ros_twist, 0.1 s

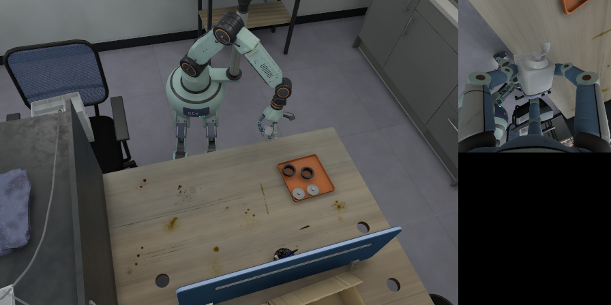R 299 340 873, 20 -18 -96, 66 -70 27, 50, tips 0 -38 146, 33 19 146, -20 11 146. Base. Camera 1373 5 2262, -56 9 -82, 6 100 6

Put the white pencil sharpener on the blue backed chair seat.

twist: {linear: {x: -0.014, y: -0.241, z: -0.004}, angular: {x: -0.09, y: 0.03, z: -0.58}}
gripper: {position: 0.035}
thumb: {thumb_x: 0.000, thumb_y: 0.000, thumb_z: 0.000}
index: {index_x: 0.000, index_y: 0.000, index_z: 0.000}
middle: {middle_x: 0.000, middle_y: 0.000, middle_z: 0.000}
cmd_vel: {linear: {x: 0.000, y: 0.000}, angular: {z: 0.00}}
